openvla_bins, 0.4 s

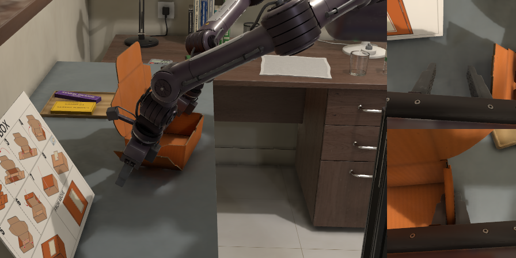R -85 -13 1838, -52 73 44, 23 -38 90, 9. L -162 106 1472, -42 73 55, 23 -50 84, 50. Base. Camera 739, 2 -92 -39

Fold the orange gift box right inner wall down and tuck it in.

128 140 131 128 128 128 16 129 128 128 128 128 128 115 128 128 128
